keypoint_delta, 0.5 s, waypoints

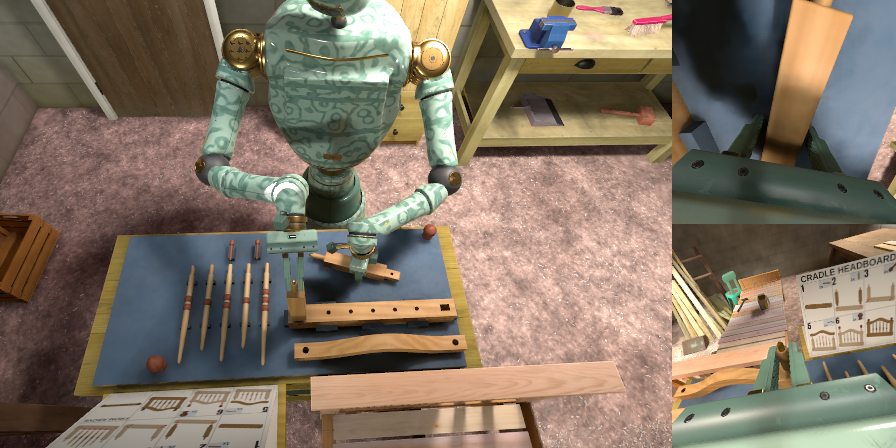R -61 772 291, 7 41 -91, -100 0 -8, 15. L 120 1032 448, 8 100 -2, 25 0 97, 58. Base. Camera 1064, 4 86 50, 100 -4 0

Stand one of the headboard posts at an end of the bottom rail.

R500505498483506501512506504 L499501498 B500500500
